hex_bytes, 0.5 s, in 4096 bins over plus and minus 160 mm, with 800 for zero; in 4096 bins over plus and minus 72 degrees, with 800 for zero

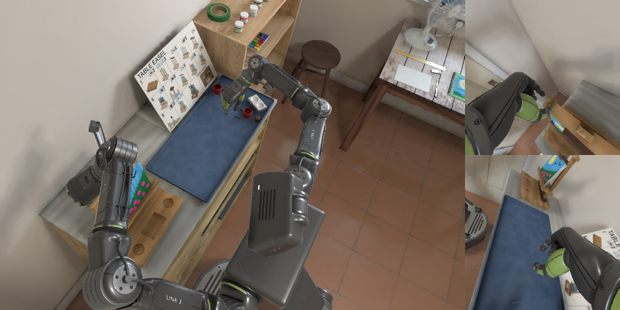R 102 1118 933, -7 100 -4, -79 -8 -60, 19, tips 15 23 124, 15 70 126, 7 44 74, -10 40 66, -22 39 59. L -314 898 430, -13 98 17, 81 0 58, 15, tips 15 -26 125, 15 -68 126, 6 -44 74, -10 -41 66, -21 -39 60. Base. Camera 1276, 8 84 54, 100 -10 0

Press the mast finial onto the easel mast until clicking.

8402CCA5C84681087BCEE800800800800800800800800800800800800800800800800800800800800800D78800800800800800800800800800800800800800800800800800800
